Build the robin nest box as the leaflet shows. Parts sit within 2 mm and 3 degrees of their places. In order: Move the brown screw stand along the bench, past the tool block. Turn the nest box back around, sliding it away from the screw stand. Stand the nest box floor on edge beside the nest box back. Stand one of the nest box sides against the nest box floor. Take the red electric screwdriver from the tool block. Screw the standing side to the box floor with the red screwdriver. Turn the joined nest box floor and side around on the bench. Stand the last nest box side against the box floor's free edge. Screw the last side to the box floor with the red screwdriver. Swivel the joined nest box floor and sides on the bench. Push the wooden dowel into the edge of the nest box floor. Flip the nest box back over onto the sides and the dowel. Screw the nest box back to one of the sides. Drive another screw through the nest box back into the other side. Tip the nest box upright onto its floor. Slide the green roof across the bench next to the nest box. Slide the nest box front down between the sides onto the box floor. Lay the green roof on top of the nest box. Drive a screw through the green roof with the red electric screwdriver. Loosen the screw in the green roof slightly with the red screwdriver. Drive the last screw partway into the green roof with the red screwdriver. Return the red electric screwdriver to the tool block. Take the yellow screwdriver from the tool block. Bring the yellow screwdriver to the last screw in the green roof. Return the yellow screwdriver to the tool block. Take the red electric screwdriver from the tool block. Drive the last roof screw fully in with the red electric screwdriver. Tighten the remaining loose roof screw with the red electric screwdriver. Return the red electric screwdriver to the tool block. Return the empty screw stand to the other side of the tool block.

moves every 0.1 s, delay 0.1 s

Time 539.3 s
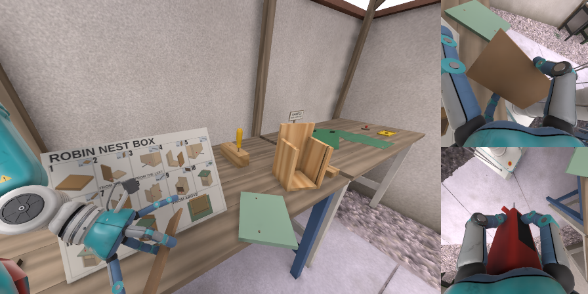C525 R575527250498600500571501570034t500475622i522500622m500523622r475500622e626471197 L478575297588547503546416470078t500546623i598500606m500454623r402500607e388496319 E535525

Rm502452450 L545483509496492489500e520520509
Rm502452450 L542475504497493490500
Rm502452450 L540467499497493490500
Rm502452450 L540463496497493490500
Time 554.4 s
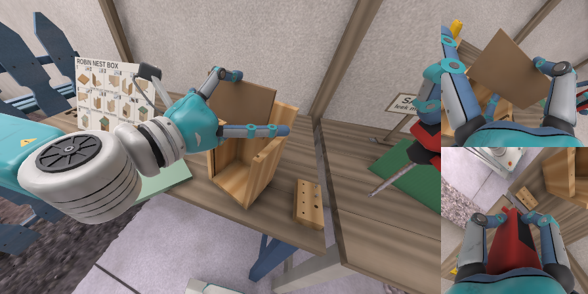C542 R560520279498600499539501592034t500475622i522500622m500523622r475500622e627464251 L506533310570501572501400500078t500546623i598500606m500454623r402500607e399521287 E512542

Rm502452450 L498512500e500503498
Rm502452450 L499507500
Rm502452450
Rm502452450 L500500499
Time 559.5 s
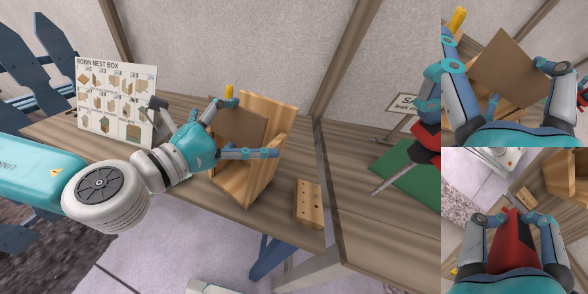C542 R560520279498600499539501592034t500475622i522500622m500523622r475500622e627464251 L507542310571501570500400501078t500547623i598500606m500455623r402500607e399523285 E512542

Rm502453450 L500498499501500500500
Rm502453450 L500498499501501501500
Rm502453450 L500499500
Rm502453450 L499500500
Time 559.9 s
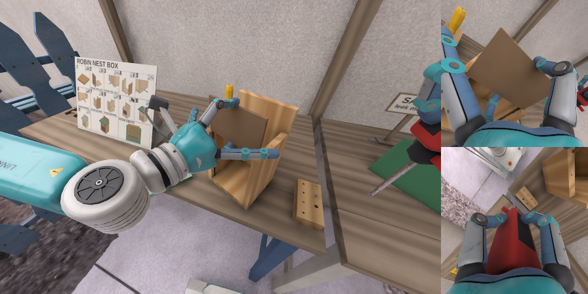C542 R560520279498600499539501592034t500475622i522500622m500523622r475500622e627464251 L507542310572501570501400500078t500547623i598500606m500455623r402500607e399523285 E512542

Rm502453450
Rm502453450 L500501499
Ri453500448m502453450 L500502499
Rm502453450 L499498499
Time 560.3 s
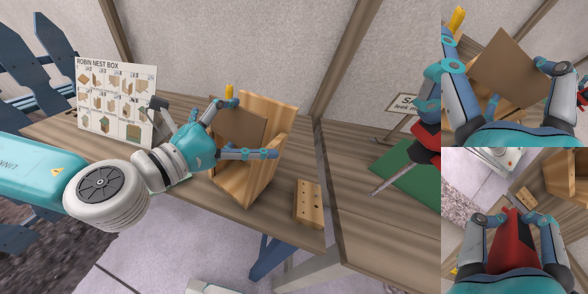C542 R560520279498600499539501592034t500475622i522500622m500523622r475500622e627464251 L507542310572501570500400500078t500547623i598500606m500456623r402500607e399523285 E512542

Rm502453450
Rm502453450
Rm502453450
Rm502453450
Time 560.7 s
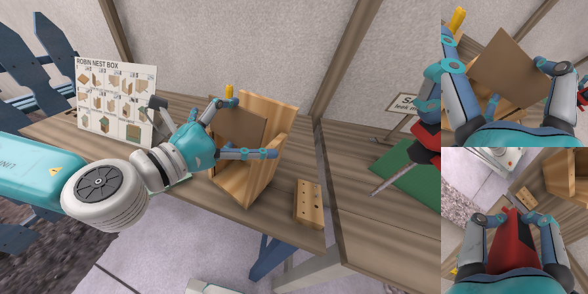C542 R560520279498600499539501592034t500475622i522500622m500523622r475500622e627464251 L506542310572501570501400501078t500547622i598500606m500456623r402500607e399523285 E512542

Rm502453450
Rm502453450 L501499499
Rm502453450
Rm502453450
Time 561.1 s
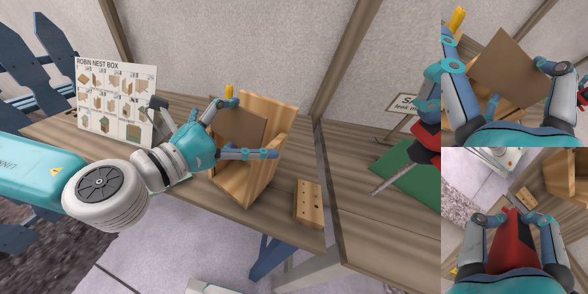C542 R560520279498600499539501592034t500475622i522500622m500523622r475500622e627464251 L507542310572501570501400500078t500547622i598500606m500456623r402500607e399523285 E512542

Rm502453450
Rm502453450 L500499498500500499500
Rm502453450 L499499499
Rm502453450
Rm502453450 L499499499499500500500
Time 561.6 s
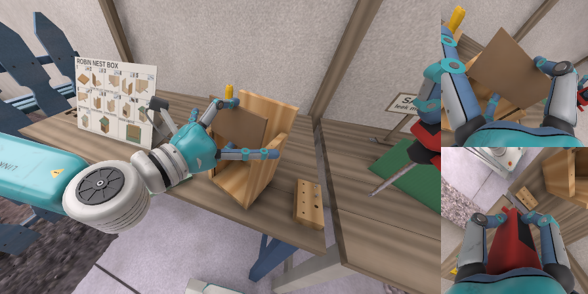C542 R560520279498600499539501592034t500475622i522500622m500523622r475500622e627464251 L507542310572500570500400501078t500547622i598500606m500456623r402500607e399523284 E512542

Rm502453450
Rm502453450
Rm502453450
Rm502453450
Rm502453450
Rm502453450 L500498500
Rm502453450 L500498500500499500500
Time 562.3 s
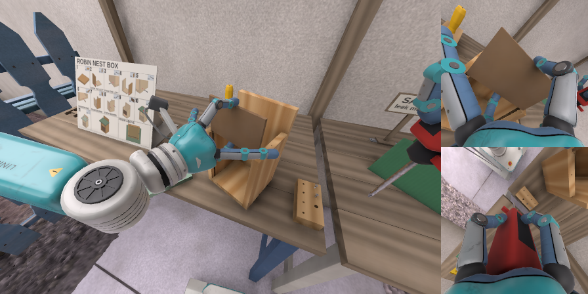C542 R560520279498600499539501592034t500475622i522500622m500523622r475500622e627464251 L507542310572501570500400501078t500547622i598500606m500456623r402500607e399523285 E512542

Rm502453450 L500498499500498499500
Rm502453450 L500498499500497499500
Rm502453450
Rm502453450 L500498499500499500500
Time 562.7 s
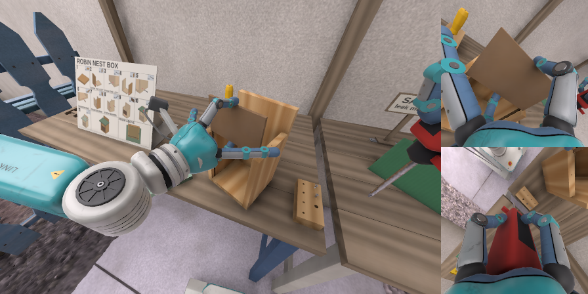C542 R560520279498600499539501592034t500475622i522500622m500523622r475500622e627464251 L506542310570501572499400501078t500547622i598500606m500456623r402500607e400524284 E512542

Rm502453450
Rm502453450
Rm502453450 L500499499
Rm502453450
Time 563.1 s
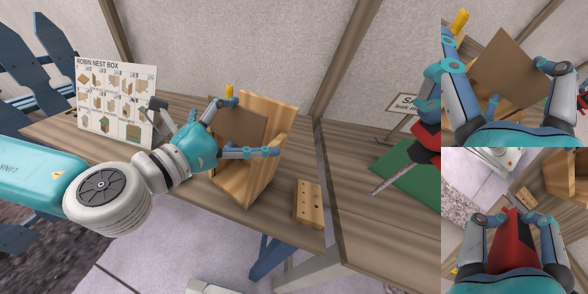C542 R560520279498600499539501592034t500475622i522500622m500523622r475500622e627464251 L507542310569501572500400501078t500547622i598500606m500456623r402500607e400525284 E512542

Rm502453450 L500498499500501500500
Rm502453450
Rm502453450 L500498499500502500500
Rm502453450
Rm502453450
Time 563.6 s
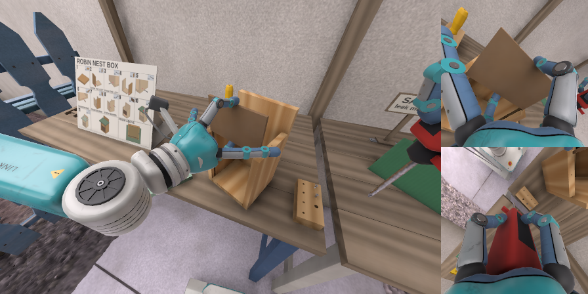C542 R560520279498600499539501592034t500475622i522500622m500523622r475500622e627464251 L507542310571501571500400502078t500547622i598500606m500456623r402500607e399524284 E512542

Rm502453450 L499499499
Rm502453450 L499500499
Rm502453450
Rm502453450 L500500499
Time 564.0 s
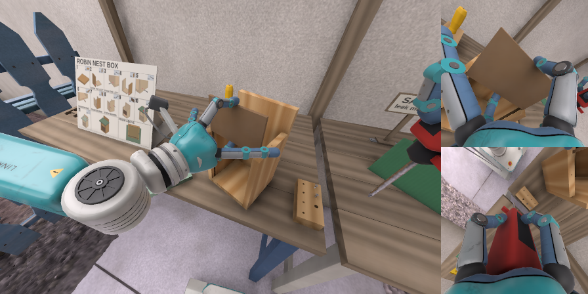C542 R560520279498600499539501592034t500475622i522500622m500523622r475500622e627464251 L507542310571501571500400502078t500547622i598500606m500456623r402500607e399524284 E512542

Rm502453450 L500500499
Rm502453450 L500500499
Rm502453450 L500501499
Rm502453450 L500502499
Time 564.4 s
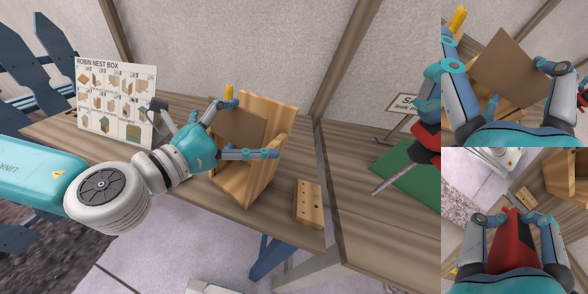C542 R560520279498600499539501592034t500475622i522500622m500523622r475500622e627464251 L507543310571501571500400502078t500547622i598500606m500456623r402500607e400524284 E512542

Rm502453450 L500503499501500500500
Rm502453450 L500503499501500501500
Rm502453450 L500503499
Rm502453450
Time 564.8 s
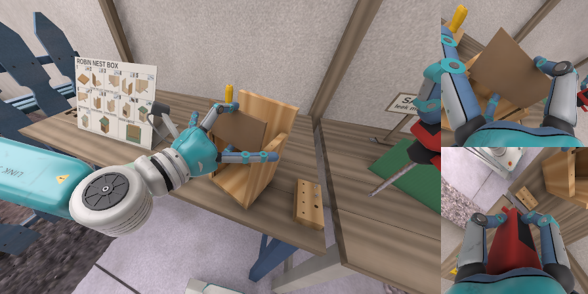C542 R560520279498600499539501592034t500475622i522500622m500523622r475500622e627464251 L507545310571501571500400501078t500547622i598500606m500456623r402500607e400525283 E512542

Rm502453450
Rm502453450
Rm502453450
Rm502453450
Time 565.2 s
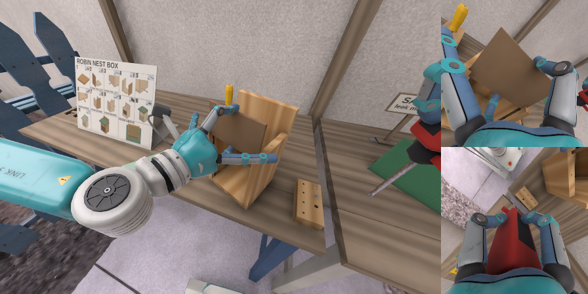C542 R560520279498600499539501592034t500475622i522500622m500523622r475500622e627464251 L507545310571501571501400501078t500547622i598500606m500456623r402500607e400525283 E512542

Rm502453450 L500501499
Rm502453450 L500504499
Rm502453450 L500508499
Rm502453450 L499512499
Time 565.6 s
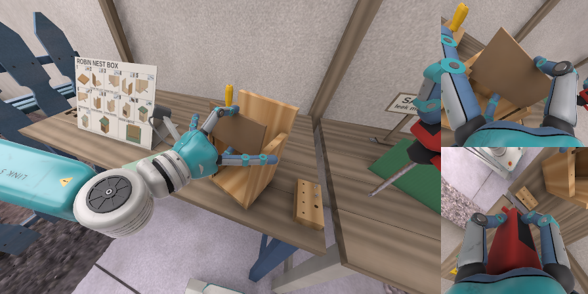C542 R560520279498600499539501592034t500475622i522500622m500523622r475500622e627464251 L507546310571501571500400501078t500547622i598500606m500456623r402500607e400525283 E512542

Rm502453450 L499515499
Rm502453450 L500517499
Rm502453450 L500519499
Rm502453450 L500519499
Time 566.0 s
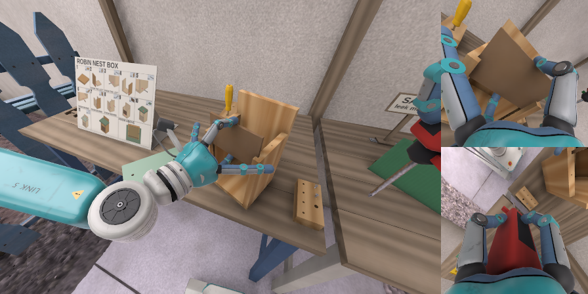C542 R560520279498600499539501592034t500475622i522500622m500523622r475500622e627464251 L507553310571501571500400501078t500547622i598500606m500456623r402500607e401528281 E512542

Rm502453450 L499519499e506504498
Rm502453450 L499518499
Rm502453450 L500518500
Rm502453450 L500519499
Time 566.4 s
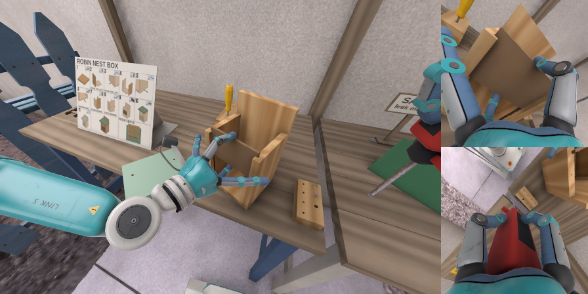C542 R560520279498600499539501592034t500475622i522500622m500523622r475500622e627464251 L507562310571501571500400501078t500547622i598500606m500456623r402500607e404531279 E512542

Rm502453450 L500519499
Rm502453450 L500519499
Rm502453450 L499519499
Rm502453450 L499517499
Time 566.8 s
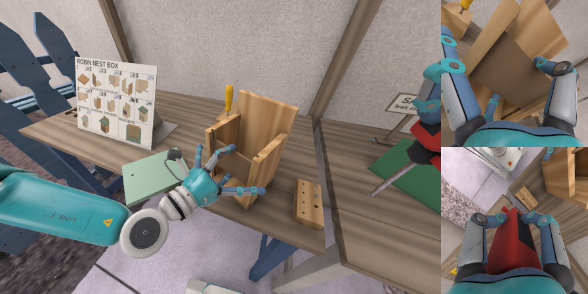C542 R560520279498600499539501592034t500475622i522500622m500523622r475500622e627464251 L507571310571501571500400501078t500547622i598500606m500456623r402500607e407534276 E512542

Rm502453450 L500515499
Rm502453450 L500513499
Rm502453450 L500509499
Rm502453450 L499505499
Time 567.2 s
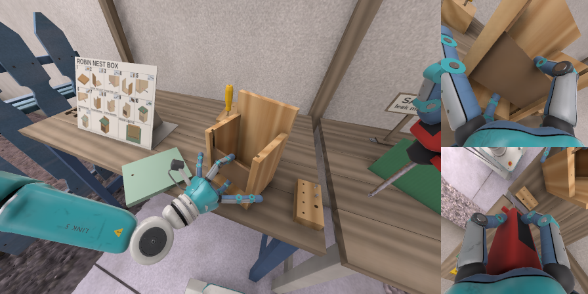C542 R560520279498600499539501592034t500475622i522500622m500523622r475500622e627464251 L507578310571501571500400501078t500547622i598500606m500456623r402500607e410536275 E512542

Rm502453450 L500501499
Rm502453450
Rm502453450
Rm502453451r549500452
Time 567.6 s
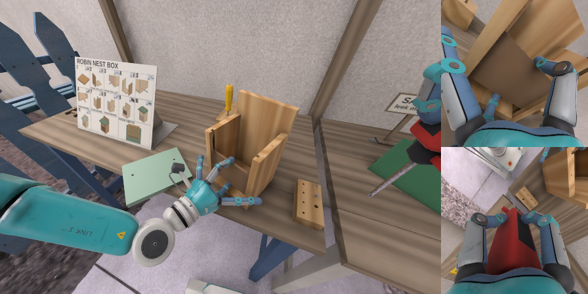C542 R560520279498600499539501592034t500475622i522500622m500523622r475500622e627464251 L507579310571501571501400501078t500547622i598500606m500456623r402500607e410536274 E512542

Rm502453451 L500499500
Rm502453450 L499501500
Rm502453450 L499502499
Rm502453450 L500503499
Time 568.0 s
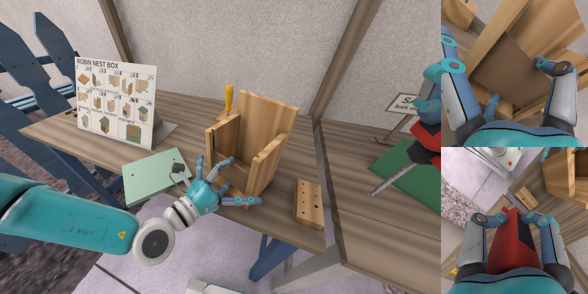C542 R560520279498600499539501592034t500475622i522500622m500523622r475500622e627464251 L507580310571501571501400501078t500547622i598500606m500456623r402500607e411536274 E512542

Rm502453451 L500503499
Rm502453451 L500503499
Rm502453451 L500498499
Rm502453451
